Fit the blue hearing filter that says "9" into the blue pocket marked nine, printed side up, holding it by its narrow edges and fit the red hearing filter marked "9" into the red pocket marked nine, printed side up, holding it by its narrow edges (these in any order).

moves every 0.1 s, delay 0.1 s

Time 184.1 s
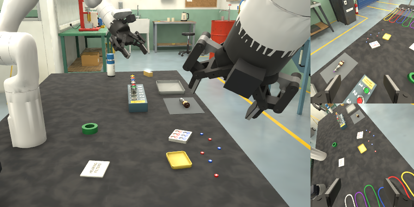C519 R524538355484576562589538476085e474433289 L481548520556568452431505427086e407443505

hold
L503502496500499501500
L508506490500496501500
L515510483500494501500
L519512478501493502500
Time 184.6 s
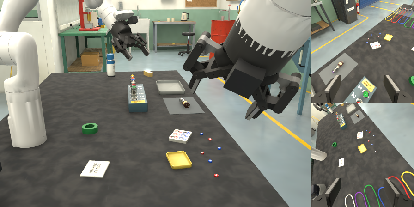C519 R524538355484576562589538476085e474433289 L484550517557569454434504425086e408442504

L523514472501492503500
L526517469501491503494
L528518467501492502500
L529518467501492502484
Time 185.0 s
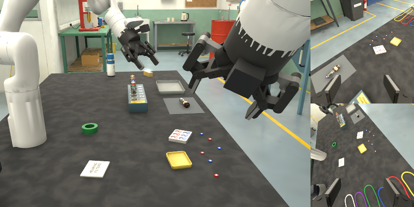C519 R524538355484576562589538476085e474433289 L493556507559571461442502418086e412440499

L528519466501491503500
L528519466501491503490
L525517470501492502500
L520516475501493501500
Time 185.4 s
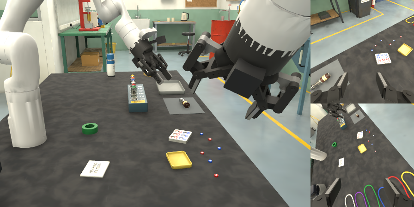C519 R524538355484576562589538476085e474433289 L508565490560574469454501411060e420440497

L518514478501494501491
L515512482501495501500
L510509488501497501500e506507510
L507507491501498501500e504507510
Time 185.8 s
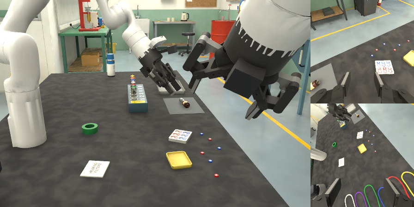C519 R524538355484576562589538476085e474433289 L515571481561575475461501408051e426443500

L508505492500497500500
L507506491500497500500
L507506492500498501500e515501493
L508506491500498501500
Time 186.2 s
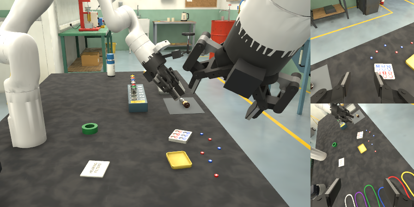C519 R524538355484576562589538476085e474433289 L518574478561576477464500407051e429446503

L508507491500497501490
L509510489501497501500
L512511488501496501500e535497466
L512512486501496501500e536499463
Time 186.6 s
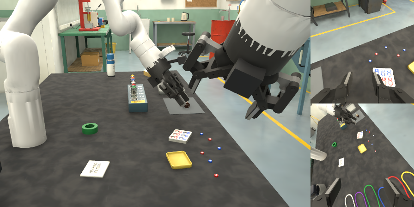C519 R524538355484577562589538476085e474433289 L522579473560577480468500405041e439446496

L512513486501496501491e534502463
L514518484501494501500e539506458
L516521482501493502491e542510451
L515521483501493502500e538511450
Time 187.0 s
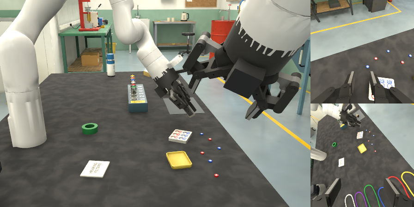C519 R524538355484577562589538476085e474433289 L528586466560578484475500403028e455447480

L513518486501492502500e531512453
L508515490501493502500e522510463
L506509493501496501500e514507474
L503505497
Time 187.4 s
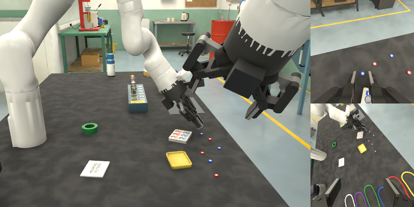C519 R524538355484576562589538476085e474433289 L533593461559580491485500401023e469452462

hold
hold
L500500499
hold
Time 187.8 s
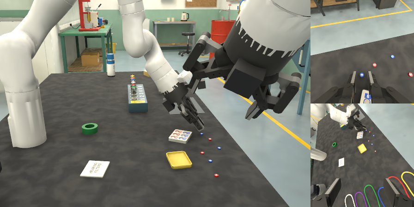C519 R524538355484576562589538476085e474433289 L534594460559580492486500401023e470453459

L502502500500501500500
L504505500500503500500e506505502
L505507500500504500500e507507502
L505507499500504500500e507507502
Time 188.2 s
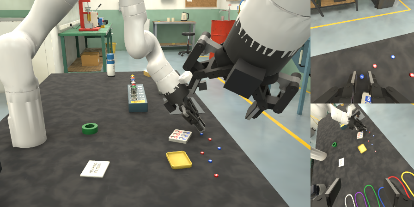C519 R524538355484576562589538476085e474433289 L535595460559580490483500401023e472454459

L504505500500504500500e506506500
L503504500e505505497
L501504500e505504495
L500504499e505504493
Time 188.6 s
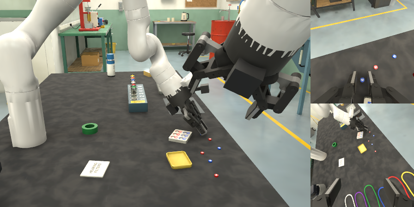C519 R524538355484576562589538476085e474433289 L536598460558580487479500402023e474457459

L500503500e504503495
L500503500e503503498
Le502502499
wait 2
L500500500
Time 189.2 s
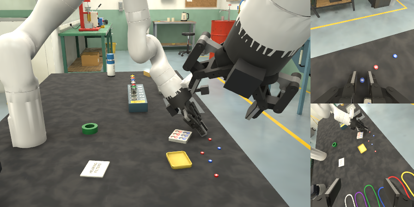C519 R524538355484576562589538476085e474433289 L537598460558580487479500402023e476458457

L500499500
L500498500
L500498500
hold
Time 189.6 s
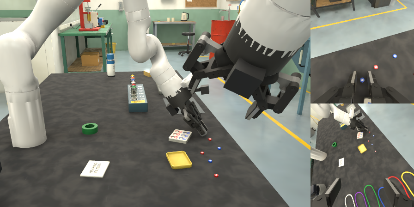C519 R524538355484576562589538476085e474433289 L537598460558580487479500402023e475458457

hold
L500500500500500500486
hold
hold
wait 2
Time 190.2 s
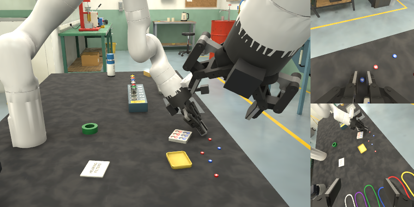C519 R524538355484576562589538476085e474433289 L536598460558580487479500402018e475457457

L500500500500500500497
L500500500500500500497
L500500500500500500497
hold
hold
L500500500500500500497
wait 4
L499495500
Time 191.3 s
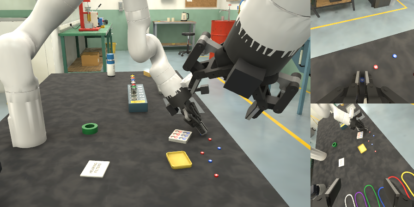C519 R524538355484576562589538476085e474433289 L536598460558580487479500402009e475457457

L497489500
L491485500
L482487500
L474491502
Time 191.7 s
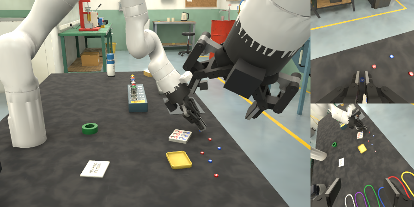C519 R524538355484576563589538476085e474433289 L534594460558580487479500402009e471454457

L469497502e492493502
L471501501
L477502501
L484503501
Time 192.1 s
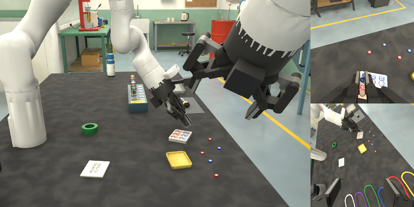C519 R524538355484576563589538476085e474433289 L522592460558580487479500402009e467450457

L490503500
L495501500e502502496
hold
hold
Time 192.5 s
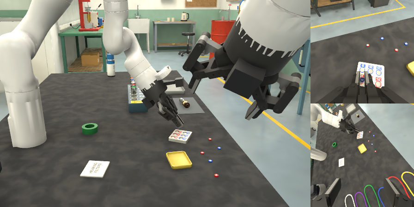C519 R524538355484576562589538476085e474433289 L517592460558580487479500402009e468451456

L505501499
L509502498
L511503497
L510504497
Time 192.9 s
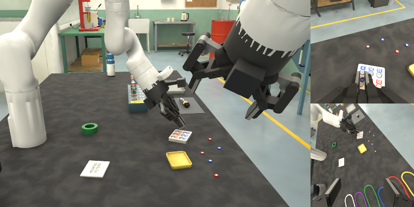C519 R524538355484576562589538476085e474433289 L519593460558580487479500402009e469451456

L508504498
L505504499
L502504499
L501504499e506505495
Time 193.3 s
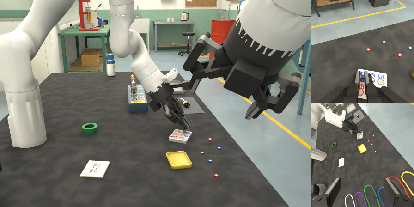C519 R524538355484576562589538476085e474433289 L522595459558581487479500402009e471453455

L500504500e506506492
L500503501e506505492
hold
hold
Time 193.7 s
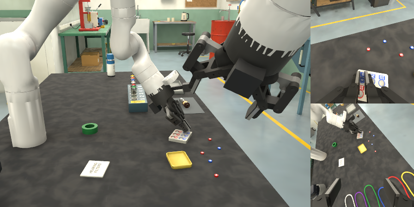C519 R524538355484576562589538476085e474433289 L523596459558580487479500402009e473455452

hold
L500501500500500500509
hold
hold
hold
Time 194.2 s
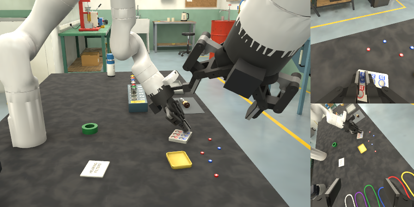C519 R524538355484576562589538476085e474433289 L523596459558580487479500402017e474455452

hold
hold
L500496497
L501491492
L504488483
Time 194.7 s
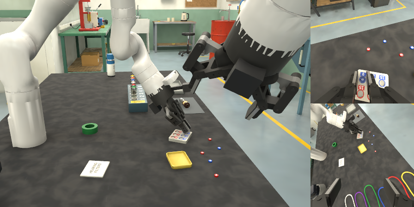C519 R524538355484576562589538476085e474433289 L522596459558580487479500402019e473455451

L505491474500499500503
L508495462500498499503
L509499455500497498504e496501455
L509500451500497498500
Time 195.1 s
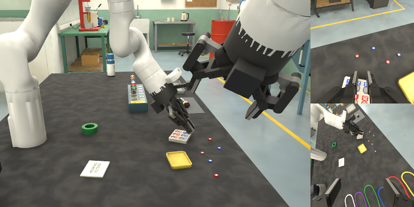C519 R524538355484576562589538476085e474433289 L525592450559580488479500402019e469452441

L508500451500497499500
L509500452500497499500e485507441
L509500452500497498500e481511435
L508500454501497498500e477514435
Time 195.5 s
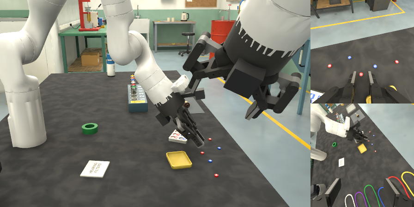C519 R524538355484576562589538476085e474433289 L529592429561579489484499401023e465453418

L508501458501497498500e474516440
L507502464500497498500e477517449
L505504472500497498500e481517459
L504504481e487514471
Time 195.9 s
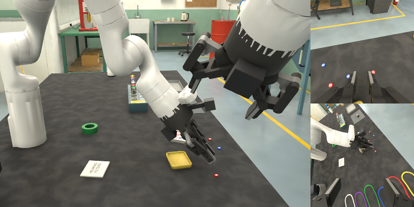C519 R524538355484576562589538476085e474433289 L533593407563577492488500401023e455459394

L503503488
L501502495
L500500497500500499500
hold
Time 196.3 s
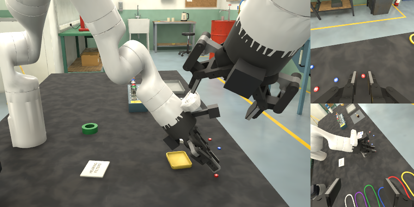C519 R524538355484576562589538476085e474433289 L534594401564577494490500400023e452463386

hold
hold
hold
L502504500500502500500
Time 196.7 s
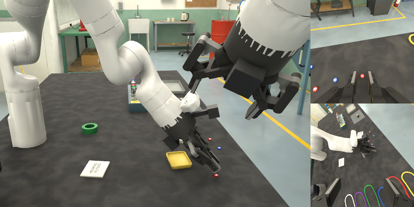C519 R524538355484576562589538476085e474433289 L534594401565576494490500400023e451464385

L504507500500504500500e509508499
L505508500500504500500e509510497
L505507499500504500500e508509498
L503506500e507507498
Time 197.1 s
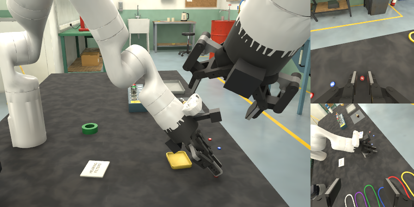C519 R524538355484576562589538476085e474433289 L535596401564576491486500401023e454467384

L502504500500501500500e504504499
Le502502500
hold
hold
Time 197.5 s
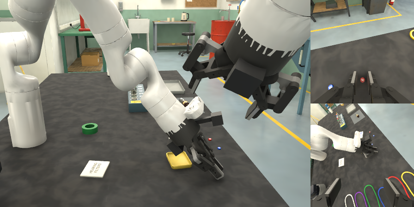C519 R524538355484576562589538476085e474433289 L536598401564576490483500401023e456469384

L499500500500500500486
hold
hold
hold
hold
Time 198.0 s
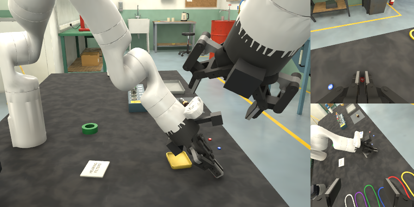C519 R524538355484576562589538476085e474433289 L536598401564576489483500401010e456469383

L500500500500500500497
hold
hold
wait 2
L500494502500500500497
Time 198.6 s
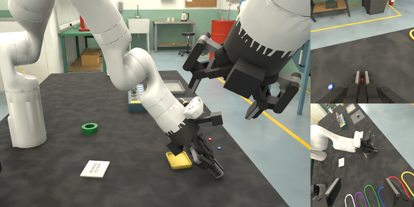C519 R524538355484576562589538476085e474433289 L536598401564576489483500401009e456469383

L498489504
L495485512499501500500
L491486520500502500500
L488490531500504500500
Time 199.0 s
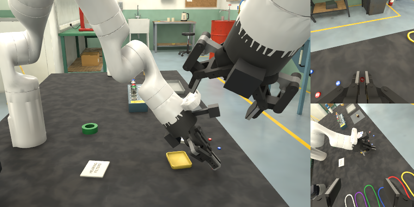C519 R524538355484576562589538476085e474433289 L535594403564576489483500402009e455465387

L483497537500506500500e520494528
L481500544500506500500
L480501542499507500500
L481501544499506501500
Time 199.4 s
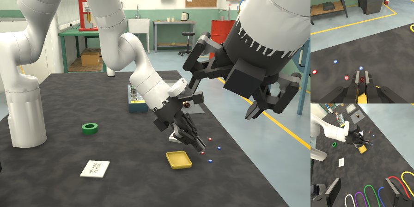C519 R524538355484576563589538476085e474433289 L528591419563576484475501403009e461461398

L481502544500506501500
L481501544500506500500e530504549
L480501544499507500500e529505555
L482501541499507500500e524506553
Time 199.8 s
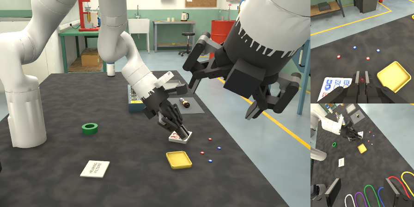C519 R524538355484576563589538476085e474433289 L518592440561576478465501406009e474463416

L483502537499506501500
L486503531500506501500
L490503526500506500500
L493503518500505500500
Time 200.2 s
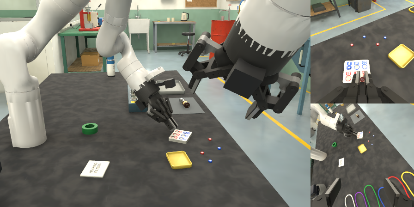C519 R524538355484576563589538476085e474433289 L511592455558576472456500410009e482465436

L496502512
L498502505500501501500
hold
hold
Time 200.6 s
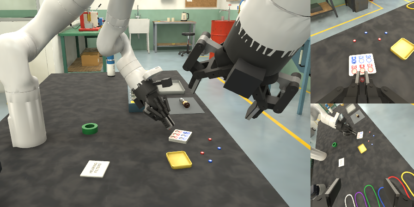C519 R524538355484576562589538476085e474433289 L509593459557576470453500412009e484467444

hold
L500500500
hold
L502500499
L506501497
L509502494
L509503494
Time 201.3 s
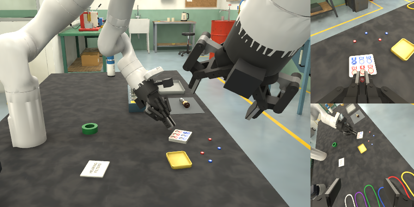C519 R524538355484576562589538476085e474433289 L510593459557576470453500412009e484467443

L507504495
L505504497
L503504498
L501503499
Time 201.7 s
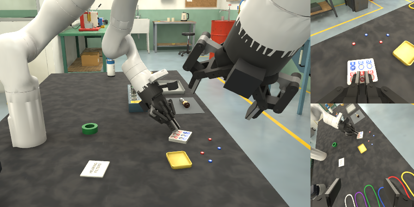C519 R524538355484576562589538476085e474433289 L514595457557576470453500412009e485468440

L500503499
L500504500
hold
L500501501
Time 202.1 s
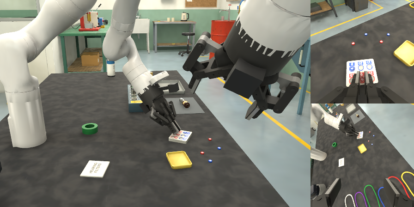C519 R524538355484576562589538476085e474433289 L514596456557576470453500412009e486470440

hold
hold
L500501500500500500509
hold
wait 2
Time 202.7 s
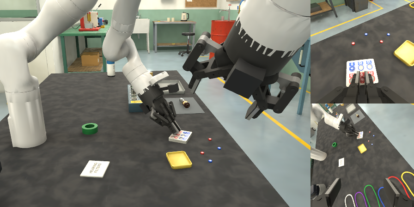C519 R524538355484576562589538476085e474433289 L514596456557576469453500412016e486470440

hold
hold
L500494501
L499487501500500500534
L499477501
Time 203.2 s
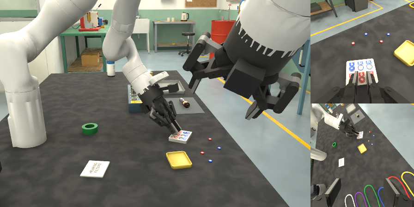C519 R524538355484576562589538476085e474433289 L514595457557576470453500412019e486469440

L497471500500500500540
L496463503500500500540
L493459504500500500529
L494462504
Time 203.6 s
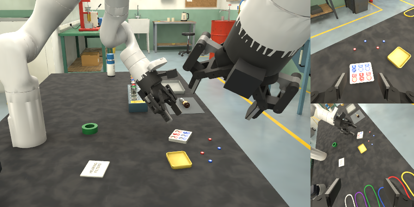C519 R524538355484576563589538476085e474433289 L512583457557576469453500412075e474456440

L495469502
L496477503
L497484502
L499492501
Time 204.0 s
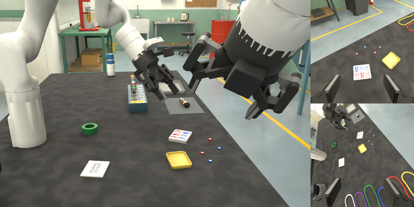C519 R524538355484576563589538476085e474433289 L510569459558576470453500411086e457443439

hold
L500500499
hold
hold
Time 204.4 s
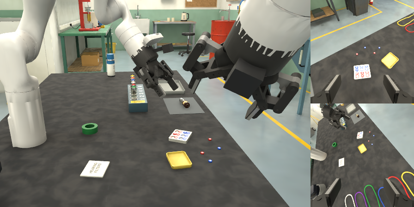C519 R524538355484576562589538476085e474433289 L510567459558576470453500412086e454441439

hold
hold
hold
hold
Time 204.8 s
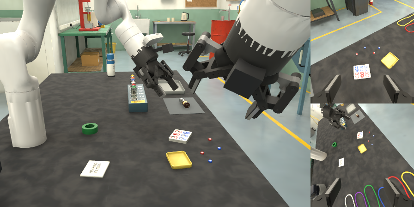C519 R524538355484576562589538476085e474433289 L510566459558576470453500412086e454441439

hold
hold
hold
hold
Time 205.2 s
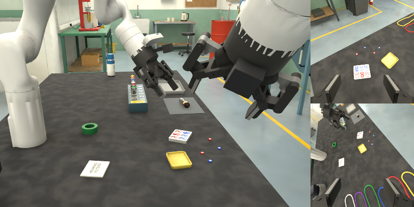C519 R524538355484576562589538476085e474433289 L510566459558576470453500412086e454441439

done
